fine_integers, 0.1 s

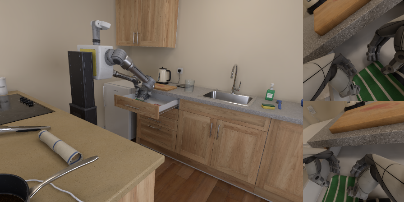R 709 -6 819, -26 70 -67, 93 -2 -38, 39, tips 14 23 134, 25 78 136, 6 78 135, -11 79 132. L 710 84 813, -38 -4 -92, -93 2 38, 38, tips 14 -24 134, 25 -78 135, 6 -78 135, -11 -79 131. Base. Camera -965 -1342 1400, 78 56 -28, 59 -80 4
70859,-559,81852,-17832,-14968,-3468,3924,1403,2279,13380,2497,7826,13571,641,7821,13525,-1112,7881,13162,71001,8368,81270,19762,-20025,-3436,3844,1409,-2354,13447,2465,-7814,13532,637,-7824,13528,-1118,-7875,13135,0,0,0

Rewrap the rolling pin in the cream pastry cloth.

70781,-635,83736,-17936,-15226,-3868,3912,1398,2287,13380,2476,7875,13560,638,7824,13521,-1109,7898,13165,70826,8348,83354,19972,-20267,-3046,3825,1393,-2367,13446,2452,-7861,13515,632,-7785,13522,-1115,-7880,13132,-6,5,1
